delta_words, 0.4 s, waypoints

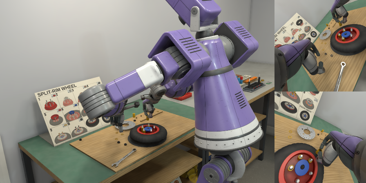R 32 613 1416, 0 100 0, -34 0 94, 3, tips 18 33 106, 19 58 108, 7 45 63, -10 43 56. L -111 587 1218, 0 100 0, 24 0 -97, 13, tips 17 -27 107, 17 -67 108, 7 -44 74, -10 -40 66. Base. Camera 709, -1 31 95, 100 5 0

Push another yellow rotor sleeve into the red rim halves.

R right 31 up 2 near 56 ccw 4 close 3t501507497i501492495m500500500r500500500 L right 0 close 1t500500500i500500500m500500500r500500499 B500500500
